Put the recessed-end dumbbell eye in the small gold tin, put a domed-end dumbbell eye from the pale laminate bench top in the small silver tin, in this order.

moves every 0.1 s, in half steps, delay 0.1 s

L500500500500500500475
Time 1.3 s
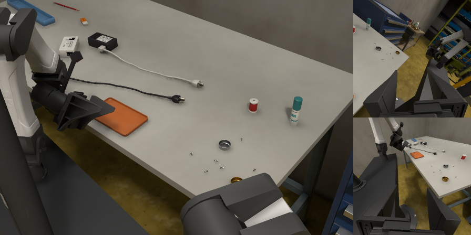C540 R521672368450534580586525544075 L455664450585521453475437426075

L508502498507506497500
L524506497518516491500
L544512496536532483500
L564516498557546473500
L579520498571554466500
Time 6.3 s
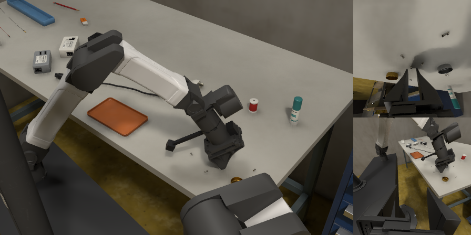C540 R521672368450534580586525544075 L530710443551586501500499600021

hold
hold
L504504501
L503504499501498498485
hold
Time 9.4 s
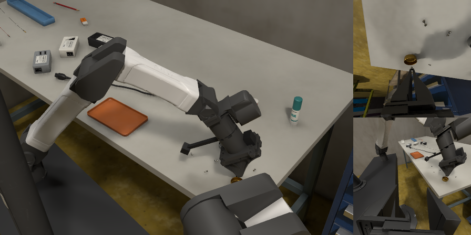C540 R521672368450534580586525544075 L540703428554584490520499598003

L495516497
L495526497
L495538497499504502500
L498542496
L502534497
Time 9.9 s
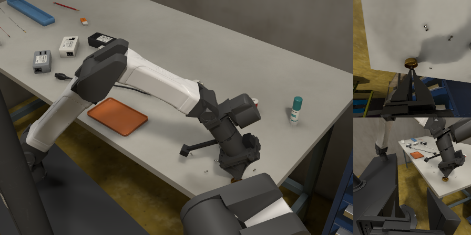C540 R521672368450534580586525544075 L538706428552585490520499598003

L507524497499504497510
L508514498501504496506
hold
hold
L506504499
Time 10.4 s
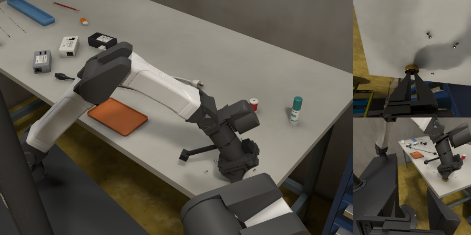C540 R521672368450534580586525544075 L538710428552585490520499598009

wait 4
L499490497
L497476498
L493458503500504500500
L488444511500506500512
L474450535501510503500
L457462560499514504500
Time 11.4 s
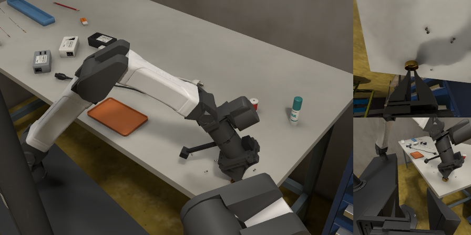C540 R521672368450534580586525544075 L539706428553584490521499598013

L446484584501518506500
L438502591501520506500
L445514578501522506500
L455520564501522503500
L469520546
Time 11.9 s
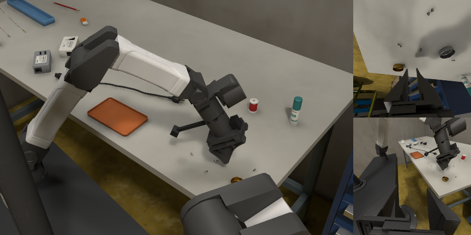C540 R521672368450534580586525544075 L531703443551585488525499597021

L478518529
L490510515
hold
hold
hold
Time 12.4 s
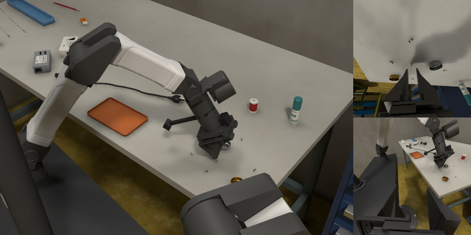C540 R521672368450534580586525544075 L526706450548586485531500595021

L508504498
L509512497
L511522495
L508530496
L507528497
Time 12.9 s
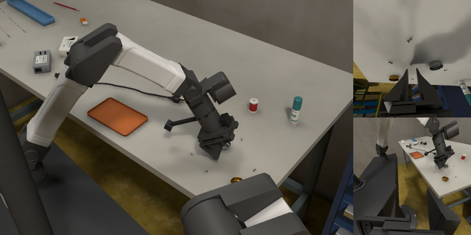C540 R521672368450534580586525544075 L526708450549586484532499595021

L507522497
hold
hold
hold
L507504497501502498485
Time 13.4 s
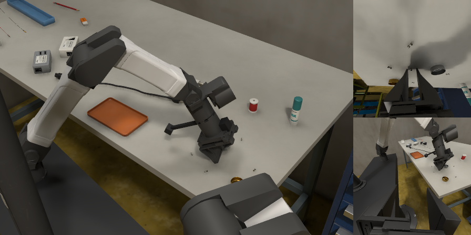C540 R521672368450534580586525544075 L526711450549586484532499595021

hold
L504504498
L503504499500502500497
L503504499
hold
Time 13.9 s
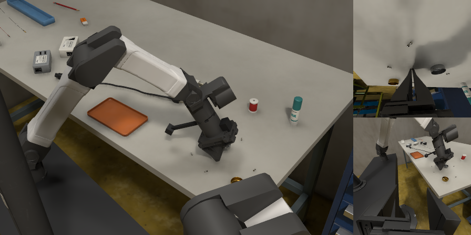C540 R521672368450534580586525544075 L527711450549586484532499595003

L501504498500502500508
hold
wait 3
L497492498
L494476498
L494458501500498500500
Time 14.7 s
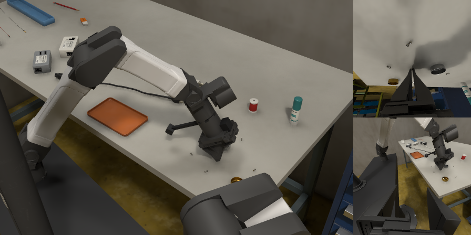C540 R521672368450534580586525544075 L527711450549586484532499595004

L499442509498494499500
L514444533498488499500
L525458560498482499500
L527480574497480501500
L522506571497480505500
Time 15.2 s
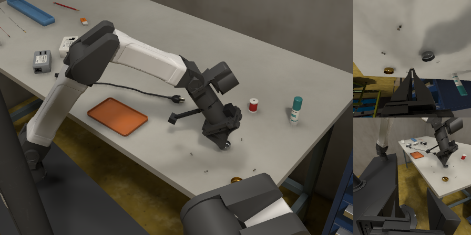C540 R521672368450534580586525544075 L531701455554583487528497596004

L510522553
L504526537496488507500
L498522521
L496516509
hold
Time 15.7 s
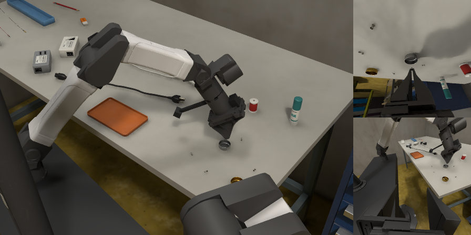C540 R521672368450534580586525544075 L535703465553584490520498598004

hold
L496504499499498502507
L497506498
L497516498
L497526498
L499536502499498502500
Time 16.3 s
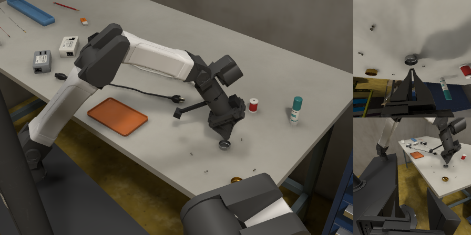C540 R521672368450534580586525544075 L534704465553584490520499598004

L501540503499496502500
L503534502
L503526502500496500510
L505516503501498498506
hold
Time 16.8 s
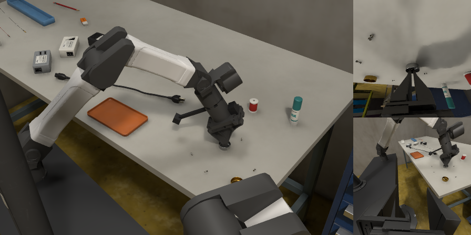C540 R521672368450534580586525544075 L533710464551585490520500598013

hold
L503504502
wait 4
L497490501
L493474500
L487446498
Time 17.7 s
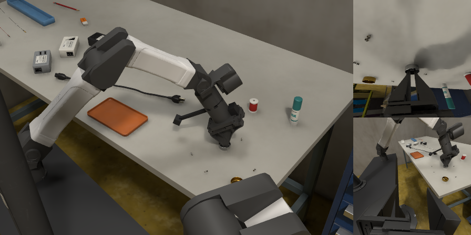C540 R521672368450534580586525544075 L534710465552585490520499598010

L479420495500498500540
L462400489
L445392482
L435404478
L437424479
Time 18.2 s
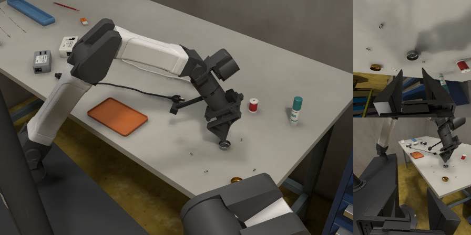C540 R521672368450534580586525544075 L531696464555583491520498598050

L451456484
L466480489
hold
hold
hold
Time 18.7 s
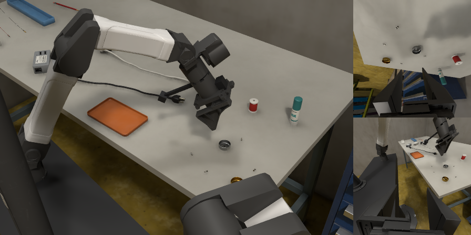C540 R521672368450534580586525544075 L524686462553584491520499598050

L493498500
hold
hold
hold
hold
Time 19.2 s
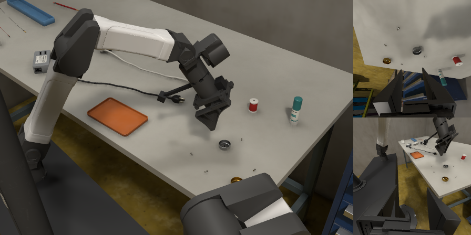C540 R521672368450534580586525544075 L524686462553584490520499598050

hold
hold
hold
hold
hold
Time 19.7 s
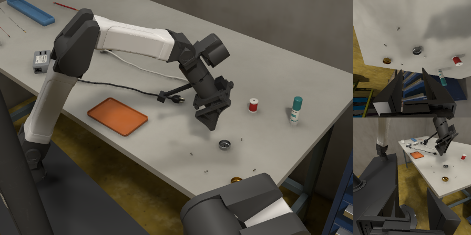C540 R521672368450534580586525544075 L524686462553585490520499598050

done
